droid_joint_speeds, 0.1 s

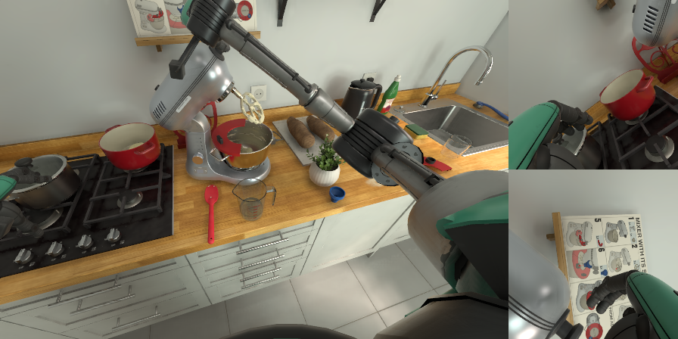R joints 71 24 -48 93 4 -73 6, 663 -138 1404, 68 -51 -53, 74 50 46, 56, tips 15 11 124, 23 82 125, 7 82 125, -10 40 66, -22 39 60. L joints -8 50 9 128 35 -54 23, 479 305 1165, 42 -5 -90, -90 8 -43, 96, tips 15 12 123, 21 -106 124, 4 -106 125, -13 -107 122, -28 -104 102. Torso joints 447. Base. Head -21 43. Camera 78 -29 1512, 68 -25 -69, -35 -94 0

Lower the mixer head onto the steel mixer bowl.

[-0.01, -0.11, -0.05, -0.34, -0.39, 0.15, 0.29, 0.42, 0.000, 0.000, 0.000, 0.000, 0.000, 0.000, 0.000, 0.000, 0.000, 0.000, 0.000, 0.000, 0.000, 0.000, 0.000, 0.01, 0.00, -0.01, 0.00, -0.01, 0.00, 0.00, 0.00, 0.000, 0.000, 0.000, 0.000, 0.000, 0.000, 0.000, 0.000, 0.000, 0.000, 0.000, 0.000, 0.000, 0.000, 0.000, 0.000, 0.000, 0.000, 0.00, 0.00, 0.00]
